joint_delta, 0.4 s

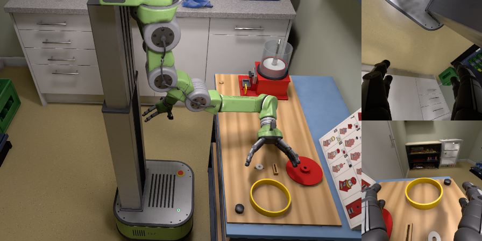R joints -13 -1 36 45 -28 -122 -123, 490 -344 961, 1 -95 -31, -100 0 -2, 126, tips 19 -88 138, 18 88 138, -18 88 138, -18 -88 138. L joints -3 -41 43 23 147 63 -150, -2 257 612, -44 24 -87, -80 -55 25, 126, tips 18 74 147, 18 -74 147, -18 -74 147, -18 74 147. Torso joints 829. Base. Camera 177 -1135 1939, -2 71 -70, 100 4 1

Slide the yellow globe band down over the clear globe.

R556525447451389588492500t500500500i500500500m500500500r500500500 L502500500500499500499500
